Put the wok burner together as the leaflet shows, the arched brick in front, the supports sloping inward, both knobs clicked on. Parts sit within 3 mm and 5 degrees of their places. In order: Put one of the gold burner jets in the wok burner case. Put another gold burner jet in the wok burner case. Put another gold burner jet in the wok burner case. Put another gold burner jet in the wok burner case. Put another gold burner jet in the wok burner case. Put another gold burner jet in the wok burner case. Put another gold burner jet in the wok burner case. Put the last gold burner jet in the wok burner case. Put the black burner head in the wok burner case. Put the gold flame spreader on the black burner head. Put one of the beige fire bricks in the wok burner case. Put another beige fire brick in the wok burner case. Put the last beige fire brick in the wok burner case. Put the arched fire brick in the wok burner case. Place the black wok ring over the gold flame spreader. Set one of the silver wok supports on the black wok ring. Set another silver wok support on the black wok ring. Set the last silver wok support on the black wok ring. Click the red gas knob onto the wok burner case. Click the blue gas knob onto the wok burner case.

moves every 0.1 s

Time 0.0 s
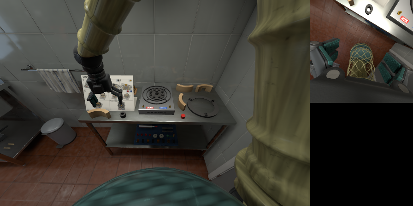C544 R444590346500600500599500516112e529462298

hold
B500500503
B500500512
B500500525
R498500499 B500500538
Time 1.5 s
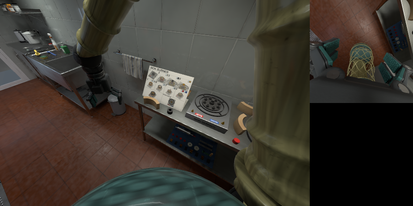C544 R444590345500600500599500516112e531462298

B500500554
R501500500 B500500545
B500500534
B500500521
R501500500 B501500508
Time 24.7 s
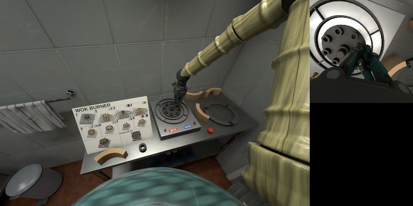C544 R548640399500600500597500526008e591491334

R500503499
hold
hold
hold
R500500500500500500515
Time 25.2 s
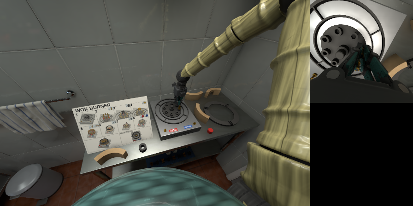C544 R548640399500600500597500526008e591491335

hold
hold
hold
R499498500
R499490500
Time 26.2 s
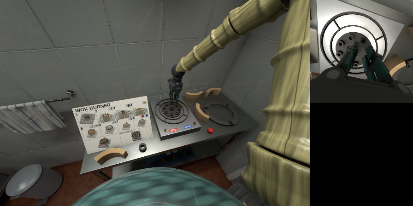C543 R536632401500600500597500526023e587487333

R438507507
R434507507500499500500
R432507504e452510517
R432507502500499501500
R433507498
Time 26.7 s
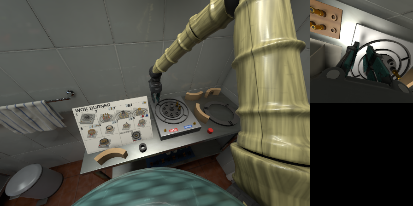C544 R501636403500600499596500528023e561492342

R432507492
R433507487e451507503
R438506484e456508501
R449507487e463508500
R461509489e470508500
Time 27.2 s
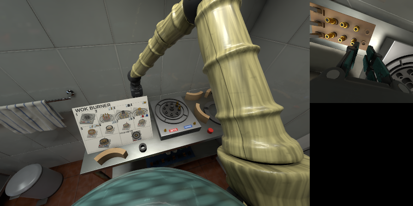C544 R469640397500600500596500528023e536497344

R474510493e480508501
R486511496e488508503
R495509498e494506503
R499506500e498503502
R500503500e500502502
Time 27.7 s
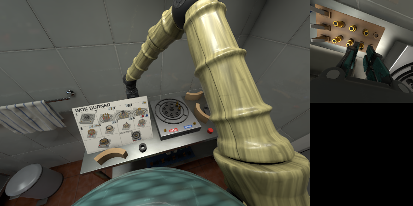C544 R463645395500600500596500528023e529500345

R500501500e500501501
R501500500e501500500
Re501500500
hold
hold
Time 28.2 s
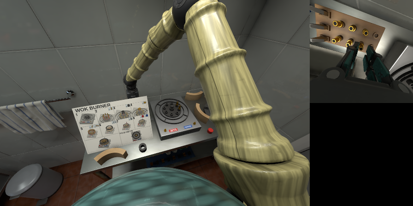C544 R463645395500600500596500528023e529500345

R500507501
R500514501
R500520501
R500521500
R499517499
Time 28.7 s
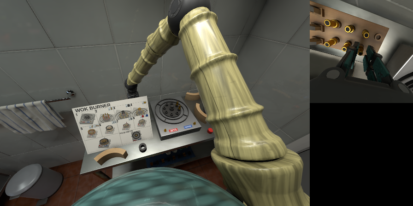C544 R463654396500600500596500528023e526505347

R499511499
hold
hold
R500500500
hold
R500500500500500500477
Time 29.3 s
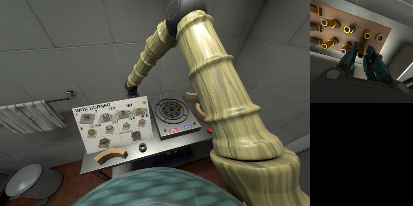C544 R463656396500600500596500528023e525507348

hold
hold
hold
R500499500
R500493500
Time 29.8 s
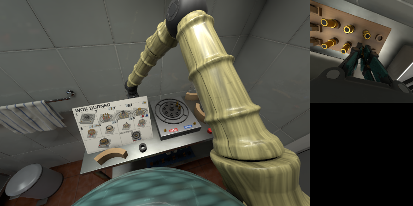C544 R463656396500600500596500528008e525507348

R501486500
R505481501e510489495
R511480503e515488496
R524482507e524488498
R538485510e533489499
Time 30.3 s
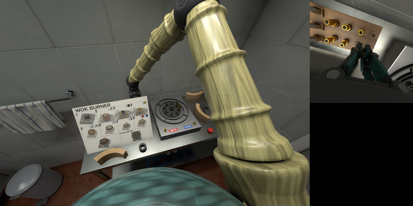C544 R469647397500600500596500528008e532501346

R549485512500500500500e541488498
R556483513e545487497
R558483508e546486494
R558483501500499499500e546484489
R558483491500493499500e549483485
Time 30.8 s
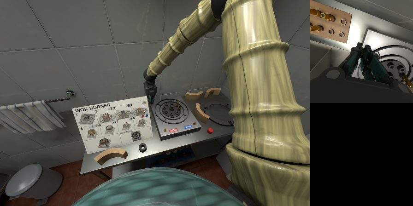C544 R498639402499600500596501529008e557493343

R557482484500487499500e553483481
R556482477500484499500
R554482472500482499500
R550482470500481499500
R549483471499481499500e556491471
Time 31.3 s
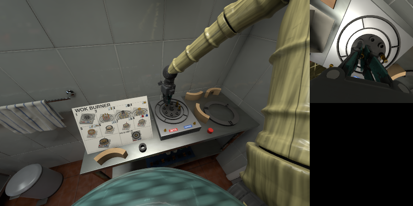C544 R528629389500600501583500555008e586484330

R544488474499484499500e552496474
R538495478499487499500e540499479
R525506485499492499500
R513515492
R505518497
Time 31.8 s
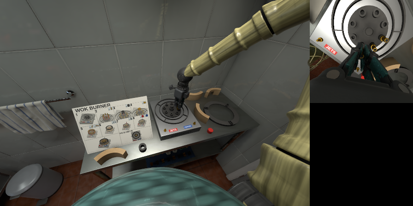C543 R545629379500600500571500570008e603484322

R501515499
R500510500
R500505500
R499502500
hold
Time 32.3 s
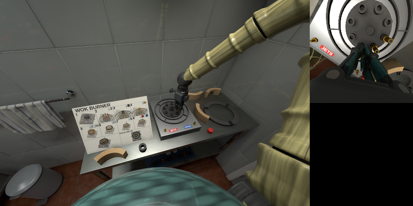C544 R545634379500600500571500570008e601486325

hold
R499499500
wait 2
R499501500
R499503499
R500506499
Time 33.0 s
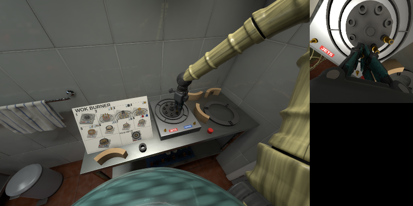C544 R545635379500600500571500570008e601486325

R500507500
R500508500
R500509499
R500508499
R500505500
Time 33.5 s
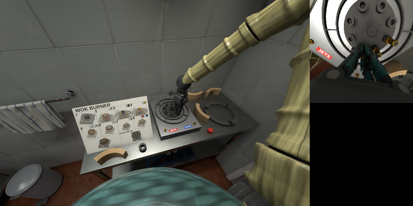C544 R545640379500600500571500570008e598487328

R500502500
hold
hold
R499500500501500500515
hold
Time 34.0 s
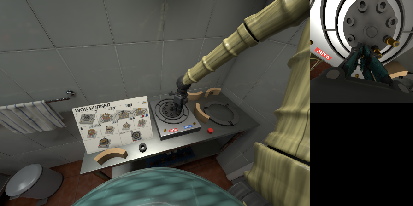C544 R545640379500600500571500570013e598487328

R500500499500500500500
hold
R500495500e507501497
R499486500
R496480502
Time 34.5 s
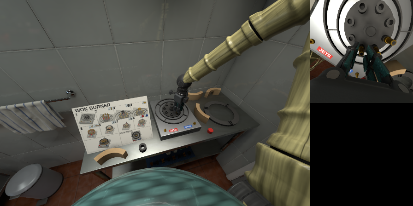C544 R545636379500600500571500570023e600487326

R489480507
R478487516500503500500
R466496527500507500500
R455503534499511500500e462511528
R450506539500513500500e456515531
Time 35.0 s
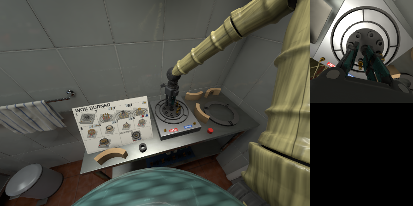C544 R528633392500600500579500561023e590487332

R449507540500513500500
R448507540500513501500
R445506537501513501500
R442506533501512501500e451519521
R438506523501508500500e451519517
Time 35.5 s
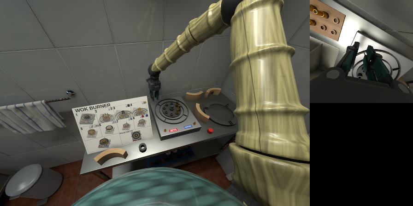C544 R499636412500600499591500542023e563498346

R436506510501504500500e452516512
R437506499
R439506490
R445506486
R456507488
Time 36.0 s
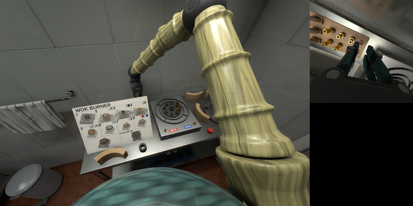C544 R467640409501600500592499540023e538504349

R469508491e479508501
R482511494
R492511498
R497508499
R499504499
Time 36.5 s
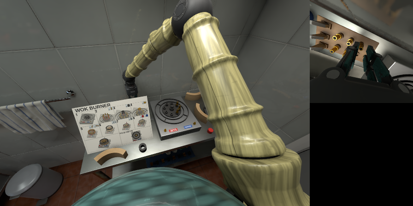C544 R460645407500600500592500540023e530508350

hold
R501500500
R501500501
hold
hold
hold
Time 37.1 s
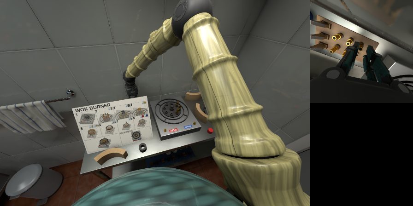C544 R460645407500600500592500540023e530508350

R500507500
R500515500
R500520500
R500521500
R499517499
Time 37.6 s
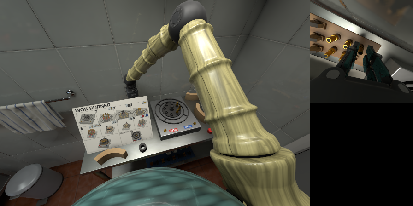C544 R460653407500600500592500540023e528512352

R499511499
R500506499
hold
hold
R500499500
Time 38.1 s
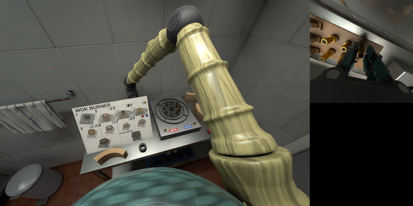C544 R460656407500600500592500540023e527514353

R500499500500500500477
hold
hold
hold
R500499500
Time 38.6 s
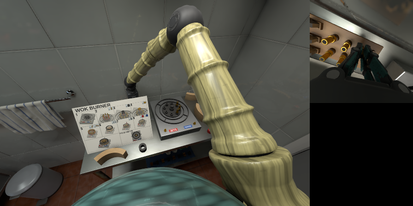C544 R460656407500600500592500540008e527514353

R500493500
R502485500
R511480502
R522479506e524486497
R538481511e536487500
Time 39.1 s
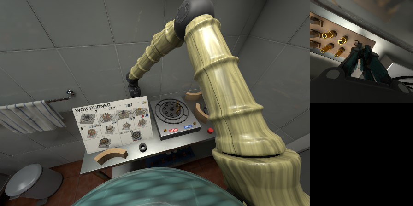C544 R467647409500600500592500540008e532509352

R550484514e542488500
R558485513e546488498
R560485511500499500500e547487495
R560485505500496500500e549487493
R562484500500491499500e552487490
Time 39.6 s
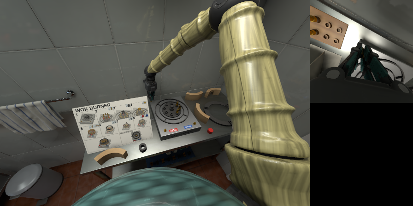C544 R498640414499600500590501544008e558502350

R562485493500485499500e557488487
R562485488500479499500
R558486485500477499500
R553487485499478499500
R544490487499482499500e547499483
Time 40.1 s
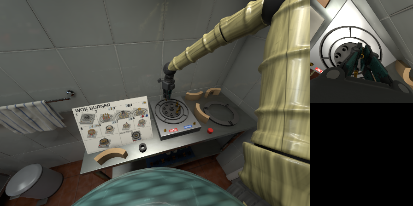C544 R529632407500600500567500574008e589497341

R535495490500488500500
R523502493500494500500
R511506496
R503508498
R500506500500500499500
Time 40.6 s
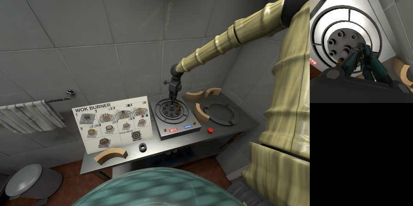C544 R538634404500600500561500579008e600498337

hold
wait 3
R499500500
hold
hold
hold
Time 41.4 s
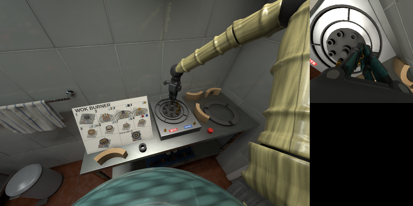C544 R538635405500600500561500579008e599498337

R500502500
R500504500
R500506500
R500507500
R500508499
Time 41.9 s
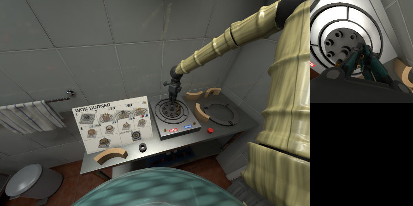C544 R538638405500600500561500579008e598499339

R500509499
R500508500
R499505500
R499502500
hold
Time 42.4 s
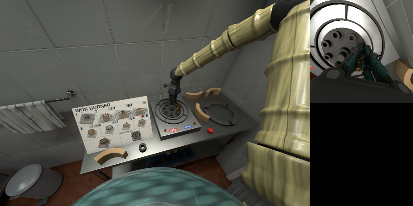C544 R538641405500600500561500579008e597500340

hold
R500501499500500500515
hold
hold
hold
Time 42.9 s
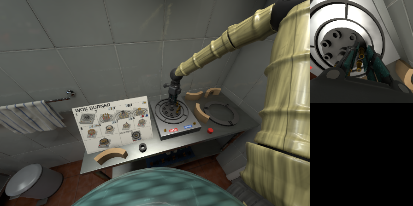C544 R538641405500600500561500579023e597500340

R499495500
R499487500e507497495
R496481500e506495493
R491480500500501500500e498492494
R478486500499507500500
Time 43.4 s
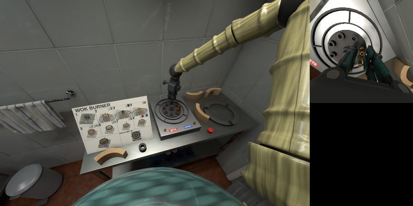C544 R535633405500600500563500578023e598498338

R462494500499517500500
R450502500500525500500
R443505500500530500500e439493511
R441506499500530500500e439496509
R441506496500527500500e438498506
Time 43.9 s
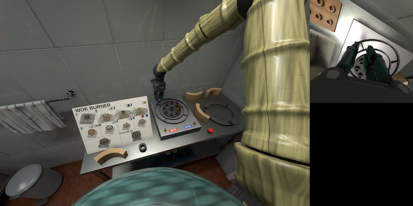C544 R507635405500600500592500539023e570493342

R440506494500519500500e442500504
R439506490e450503503
R438507487e453506503
R440507485e456506501
R442505484500500501500e458506499
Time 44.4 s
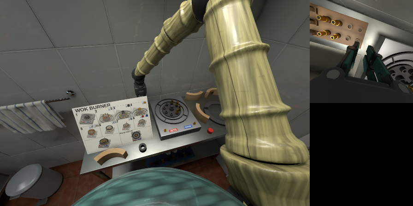C544 R474638399501600500596499528023e541495344

R446506484e460507498
R452506487e466509498
R462508490e473509499
R474509493e480508500
R487510496e488507502
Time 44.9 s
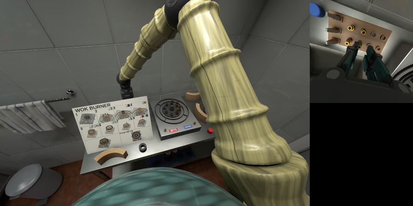C544 R454643393500600500596500528023e524500343

R494510498e494506503
R498507499e497504502
R499504500e499502501
Re501501501
R501500500
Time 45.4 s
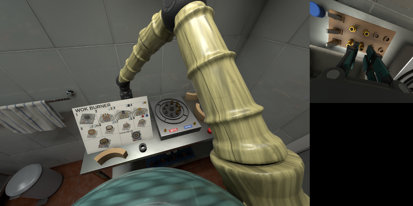C544 R453645393500600500596500528023e521502344

hold
hold
hold
R500507500
R501514500
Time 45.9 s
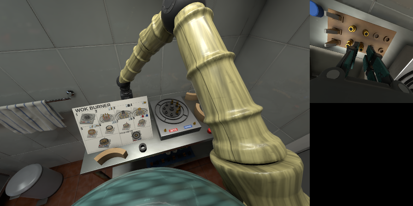C543 R453648393500600500596500528023e521503345

R501520500
R500521500
R499517500
R500511499
R500505499
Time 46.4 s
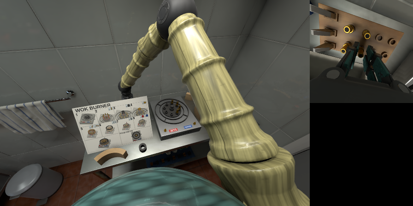C544 R453656393500600500596500528023e518508347

hold
R500500500
hold
R500500500500500500477
hold
hold
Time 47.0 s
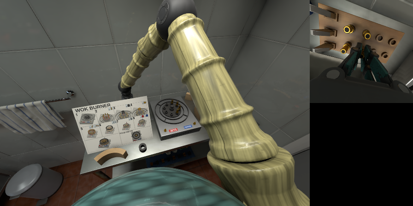C544 R453656393500600500596500528009e518508347

hold
R500499500
R500493500
R502486500
R510481502
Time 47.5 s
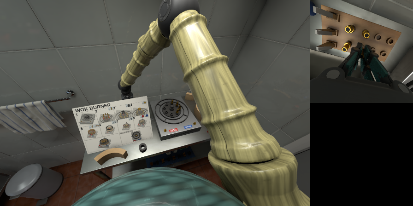C544 R454652393500600500596500528008e519506346

R521480505e522486497
R536481510e534486500
R548485513500500500500e541487502
R556487516e545488501
R559487515e546489500
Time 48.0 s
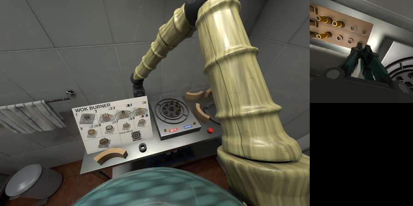C544 R477643399499600500596501528008e537499346

R559487511e546488497
R559487505e545486493
R559487494e543483487
R557487484500501499500e541479481
R554486473e538476476
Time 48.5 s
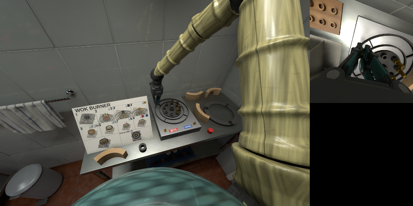C544 R509637397499600500596501527008e562490340

R549486465e534475473
R545487463e530476472
R541489465499501499500e527479473
R534493471e522484477
R526497478e516490483
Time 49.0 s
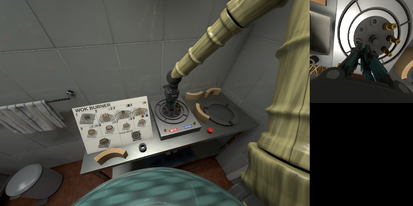C543 R531631379499600500596501526008e579478326

R517503486e508496492
R508507492e501500500
R503508497e497501503
R500506499e497501503
Re499501502
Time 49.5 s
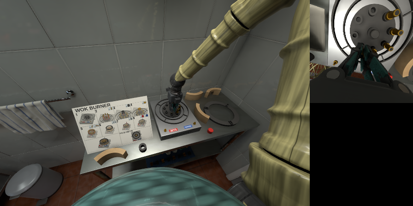C544 R535634376500600500597500526008e580478325

hold
hold
hold
R499500500
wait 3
R500501500
R500503500
R500505500
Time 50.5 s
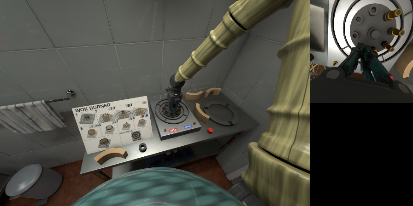C544 R534636376500600500597500526008e580479326

R500506500
R500508500
R500509500
R500508500
R499505500
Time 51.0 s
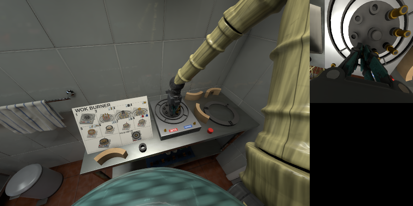C544 R535640376500600500597500526008e578480328

R499502499
R500500499501500500500
hold
hold
R500500500500500500515
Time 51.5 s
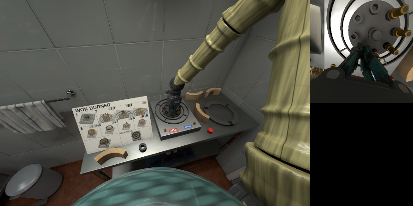C544 R535640376500600500596500526008e577480328

hold
hold
hold
R499498500
R499491500
R499484501
